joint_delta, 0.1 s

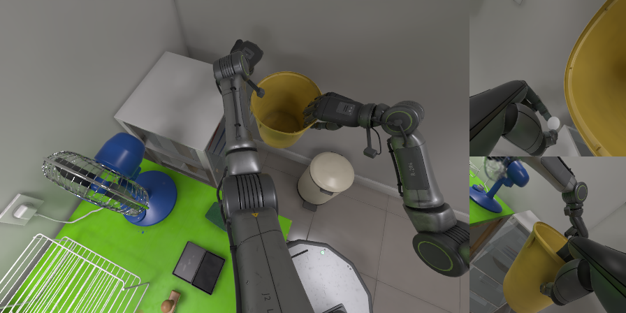R joints 8 -6 114 -156 71 137, 604 -110 943, 38 10 -92, 67 66 35, 0, tips 16 45 148, 27 63 149, 5 61 148, -15 63 145, -33 72 130. L joints 48 -3 56 26 -47 -52, 875 5 978, 46 0 -89, -53 80 -28, 9, tips 18 -37 147, 19 -74 149, 8 -53 75, -12 -51 67, -26 -50 61. Torso joints 867. Camera 323 241 1542, 40 -12 -91, -37 -93 -4

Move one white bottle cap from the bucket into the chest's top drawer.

R498500501503496498500t494531485i497486494m500496498r501495497l499496499 L486491415550633418491t501489497i501511496m500500500r500500500l501500501
